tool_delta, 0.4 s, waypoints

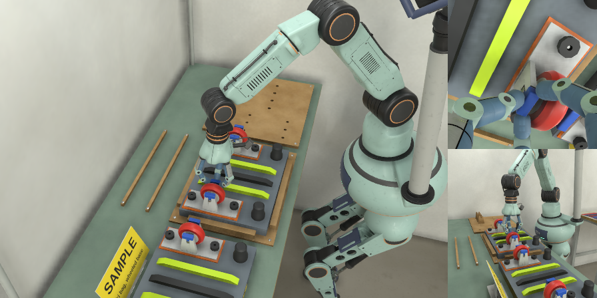R -14 968 922, -2 100 -5, -29 -5 -95, 20, tips 0 -6 146, 21 11 146, -20 11 146. Base. Camera 1074, 1 68 73, 100 -1 0

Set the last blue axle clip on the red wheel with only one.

R500500499500500500508t500495500i504502500m496502500 B500500500
